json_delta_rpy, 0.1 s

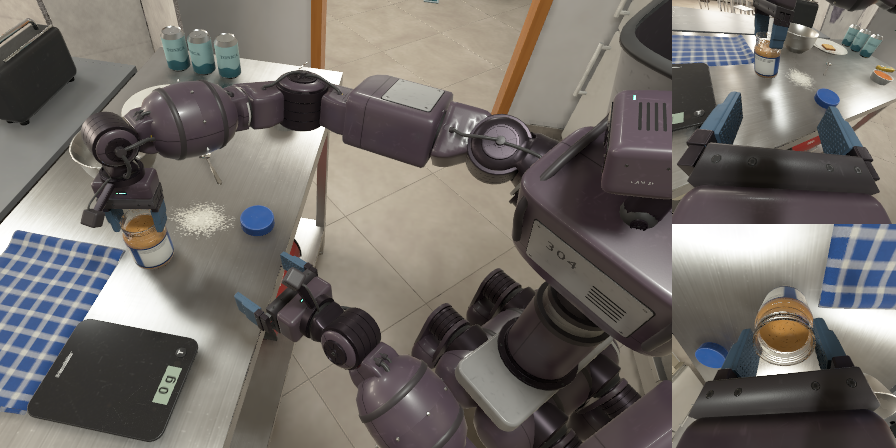R 734 -547 107, 5 10 -99, 83 -55 -1, 66. L 608 -294 118, 28 -95 -13, -96 -29 0, 94. Camera 772 89 741, -40 -52 -76, -82 57 5

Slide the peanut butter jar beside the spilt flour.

{"right": {"position": {"x": 0.2, "y": 0.3, "z": -2.2}, "rotation": {"roll": -0.2, "pitch": 0.0, "yaw": 0.0}, "grip": 0.94}}
